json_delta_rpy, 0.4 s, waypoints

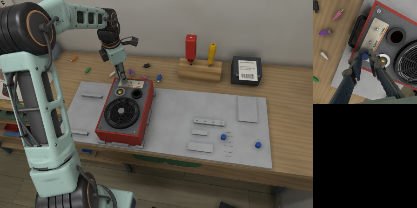R 551 52 142, 0 0 -100, -78 -63 0, 19. Base. Camera -47 -259 862, 55 17 -82, 17 -98 -9

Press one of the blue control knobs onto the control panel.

{"arm": {"position": {"x": -0.1, "y": -0.4, "z": -4.0}, "grip": 0.07}, "base": {"forward": 0.1, "left": 0.1, "turn_left": 0.0}}
